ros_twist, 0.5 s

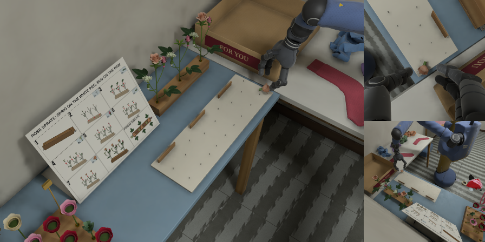R 35 -951 87, 25 -10 -96, -7 -99 8, 55, tips 0 -39 177, 15 38 178, -15 38 178. Base. Camera 730 -60 1183, -22 -58 -78, -94 35 0

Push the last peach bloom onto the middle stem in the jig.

twist: {linear: {x: -0.002, y: -0.001, z: -0.031}, angular: {x: 0.00, y: 0.00, z: 0.00}}
gripper: {position: 0.055}
thumb: {thumb_x: 0.000, thumb_y: 0.000, thumb_z: 0.000}
index: {index_x: 0.000, index_y: 0.000, index_z: 0.000}
middle: {middle_x: 0.000, middle_y: 0.000, middle_z: 0.000}
cmd_vel: {linear: {x: 0.000, y: 0.000}, angular: {z: 0.000}}
